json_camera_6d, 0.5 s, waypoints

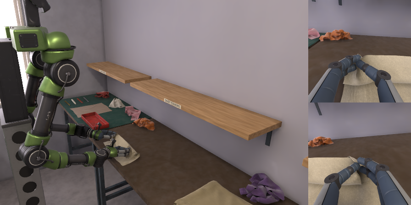R -165 295 1488, 78 5 62, 59 27 -77, 0, tips 0 -8 145, 12 3 148, -12 5 147. L -280 228 1680, 88 10 47, 43 30 -85, 0, tips 0 0 144, 12 -6 148, -12 -13 143. Base. Camera 1607, 0 -94 -33
{"right": {"position": [-0.165, 0.295, 1.488], "rotation": [0.204, -0.962, -0.179, 0.586, 0.267, -0.765], "gripper": 0.000, "thumb": [0.000, -0.008, 0.145], "index": [0.012, 0.003, 0.148], "middle": [-0.012, 0.005, 0.147]}, "left": {"position": [-0.280, 0.228, 1.680], "rotation": [0.224, -0.950, -0.218, 0.425, 0.297, -0.855], "gripper": 0.000, "thumb": [0.000, 0.000, 0.144], "index": [0.012, -0.006, 0.148], "middle": [-0.012, -0.013, 0.143]}, "base": [0.000, 0.000, 0.000]}

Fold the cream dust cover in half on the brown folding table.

{"right": {"position": [-0.175, 0.314, 1.485], "rotation": [0.145, -0.964, -0.224, 0.578, 0.267, -0.771], "gripper": 0.000, "thumb": [0.000, 0.018, 0.131], "index": [0.012, -0.018, 0.135], "middle": [-0.012, -0.015, 0.136]}, "left": {"position": [-0.292, 0.246, 1.680], "rotation": [0.155, -0.954, -0.259, 0.432, 0.301, -0.850], "gripper": 0.000, "thumb": [0.000, -0.020, 0.131], "index": [0.012, 0.017, 0.135], "middle": [-0.012, -0.009, 0.141]}, "base": [0.000, 0.000, 0.000]}
